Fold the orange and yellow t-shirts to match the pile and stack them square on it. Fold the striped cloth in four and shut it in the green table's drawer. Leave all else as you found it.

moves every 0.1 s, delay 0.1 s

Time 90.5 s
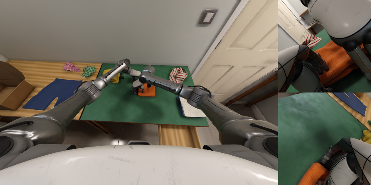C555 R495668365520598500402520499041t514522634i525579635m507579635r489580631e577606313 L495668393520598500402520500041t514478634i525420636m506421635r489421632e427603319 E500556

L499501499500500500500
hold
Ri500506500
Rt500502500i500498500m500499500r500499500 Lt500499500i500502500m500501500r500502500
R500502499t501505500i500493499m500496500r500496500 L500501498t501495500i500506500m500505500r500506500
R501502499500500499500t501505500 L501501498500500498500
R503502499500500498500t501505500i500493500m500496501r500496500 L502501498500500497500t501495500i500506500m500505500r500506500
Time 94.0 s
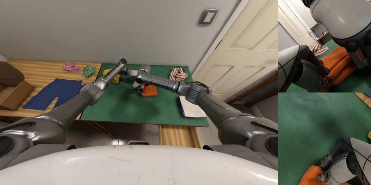C556 R501665365540592501408540499001t516539635i526554636m505557636r489553632e575602317 L501665393539592500408539500000t517458635i525443636m505444636r489448631e429604317 E500556

R507483499500500503500t506542479 L506484498t505461480
R507484499500500503500t506542479 L506484498500500502500t505461480
R507485499t506542479 L506484499500500502500t505461480
R506487499499500502500t506542479 L505486499500500502500t505461480
R505489499500501502500t506542479 L504489499500500502500t505461480
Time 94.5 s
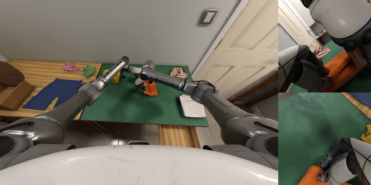C555 R504659365536593500407536499001t516539635i526554636m505557636r489553632e580600317 L503658393536593500407536499000t517458635i525443636m505444636r489448631e427604317 E500556

R503493499t506542479 L502493499t505461480
R501497498500500500500t506542479 Lt505461480
Rt506542479 Lt505461480
Rt506542479 Lt505461480
R500499499t506542479 L500498498t505461480
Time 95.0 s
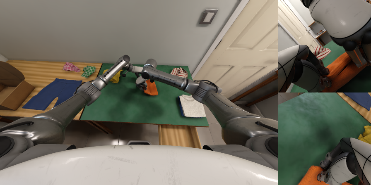C555 R505657365534594500406534499001t516539635i526554636m505557636r489553632e582599317 L504656393535594500406535499000t517458635i525443636m505444636r489448631e427603318 E500556

R504496499500500501500t506542479 L504495499501500501500t505461480
R508492500500500503500t506542479 L508492500501500503500t505461480
R511489500500500504500t506542479 L512489500500500504500t505461480
R512487500500500504500t506542479 L513487499500500504500t505461480
R512485499500500504500t506542479 L513486499500500504500t505461480
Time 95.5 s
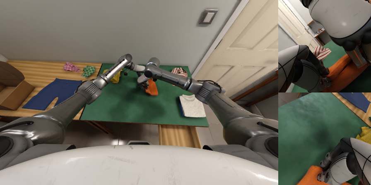C555 R508654365531595500405531499001t516539635i526554636m505557636r489552632e585598316 L507653393531595500405531499000t517458635i525443636m505444636r489448631e428602319 E500556

R512484499500501505500t506542479 L513485499500500505500t505461480
R512483499500501505500t506542479 L513483498500500506500t505461480
R512483498500500505500t506542479 L512482498500500506500t505461480
R511481498500500505500t506542479 L511480498500500506500t505461480
R509480498500500506500t506542479 L509480497500500506500t505461480
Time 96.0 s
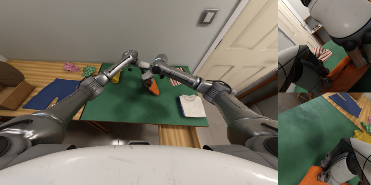C555 R514646365522598500402522499001t517539635i526555636m505557636r489552632e594596313 L514645393522598500402522499000t517458635i525443636m505444636r489448631e431598322 E500556

R507478496499500506500t506542479 L507478496501500506500t505461480
R505476495499500506500t506542479 L505476494501500506500t505461480e501485509
R504474492500500506500t506542479 L504474491500500506500t505461480
R503474489500500507500t506542479 L503473489500500506500t505461480
R502477486499500507500t506542479 L502476487500500507500t505461480
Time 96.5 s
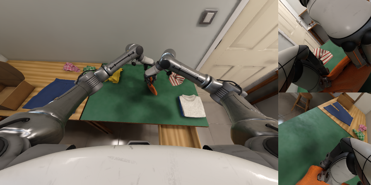C556 R517634363511599501401511499001t517539635i526555636m505557637r489552632e601593310 L517634391511599500401511499000t517458635i525443636m505444636r489448631e431592326 E500556

R501480485499501506500t506542479 L500479486500500507500t505461480
R499485484500501504500t506542479 L499484485t505461480
R497488484500501502500t506541479 L497488484500501502500t505461480
R495491483t506541479 L495491482t505461480
R494491482499501501500t506541479 L494492481499501501500t505461480
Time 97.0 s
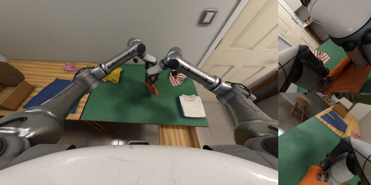C555 R516626356503600500400503500000t517539635i526555636m505557637r489552632e607593307 L516626384503600501400503500000t517458635i525443636m505445636r489448631e427589327 E500556

R493492480t506541479 L494493480499501501500t505461480
R493493479500501501500t506541479 L493493480t505461480
R492494478t506541479 L493494479500501501500t505461480
R491495478500500501500t506541479 L492495478t505461480
R491496479500500501500t506541479 L491496478t505461480
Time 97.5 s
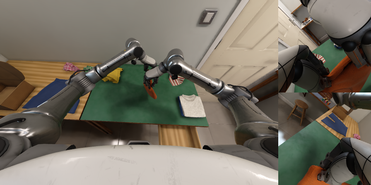C555 R513623346502600500400502501000t517539635i526555636m505557637r489552632e609594304 L514622374501600501400501501000t517458635i525443636m505445635r489448631e421591325 E500556

R491497479t506541479 L491498479499501501500t505461480
R491497480499501501500t506541479 L491498480t505461480
R491498480t506541479 L492498481t505461480
R491498482t506541479 L492499482500501500500t505461480
R492498484t506541479 L493499484t505461480
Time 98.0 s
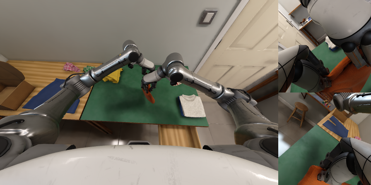C555 R509622335500600500400500502000t517539635i526555636m505557637r489552632e609597302 L509621363500600501400500502000t517458635i525443636m505445635r489448631e413595321 E500556

R494499489t506541479 L495500489t505461480
Rt506541479 Lt505461480
Rt506541479 L499500499t505461480
Rt506541479 Lt505461480
R500499499t506541479 Lt505461480
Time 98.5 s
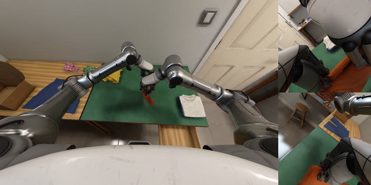C555 R507622333500600500400500502000t517539635i526555636m505557637r489552632e608598302 L508622361500600501400500502000t517458635i525443636m505445635r489448631e412595320 E500556

Rt506541479 Lt505461480
Rt506541479 Lt505461480
Rt506541479 Lt505461480
Rt506541479 Lt505461480
Rt506541479 Lt505461480
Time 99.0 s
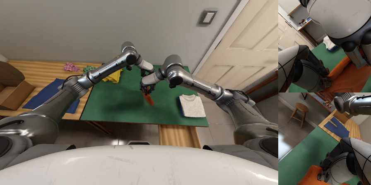C555 R507621333500600499400500502000t517539635i526555636m505557637r489552632e608598302 L508622361500600500400500502000t517458635i525443636m505445635r489448631e412595320 E500556

Rt506541479 Lt505461480
Rt506541479 Lt505461480
Rt506541479 Lt505461480
Rt506541479 Lt505461480
Rt506541479 Lt505461480
